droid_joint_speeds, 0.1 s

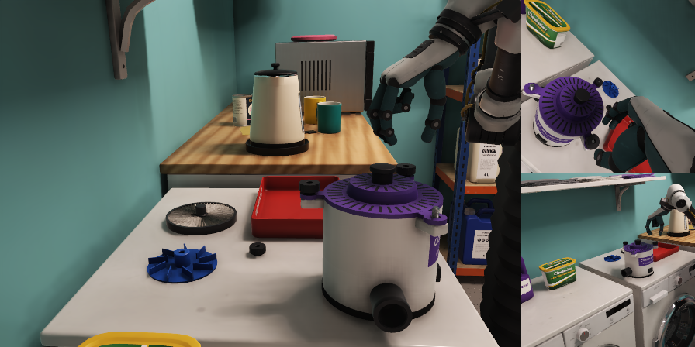R joints 17 3 117 -32 -111 45, 415 -332 213, 0 0 -100, 45 -89 0, 40, tips 15 19 124, 24 74 125, 6 75 125, -10 40 66, -22 39 59. Torso joints 460. Base. Camera 1108 -275 354, -88 -38 -28, -38 92 -3

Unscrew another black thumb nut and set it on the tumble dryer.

[-0.18, -0.03, -0.09, 0.02, 0.24, 0.15, 0.58, 0.000, 0.000, 0.000, 0.000, 0.000, 0.000, 0.000, 0.000, 0.000, 0.000, 0.000, 0.000, 0.000, 0.000, 0.000, 0.000, 0.000, 0.000, 0.00]
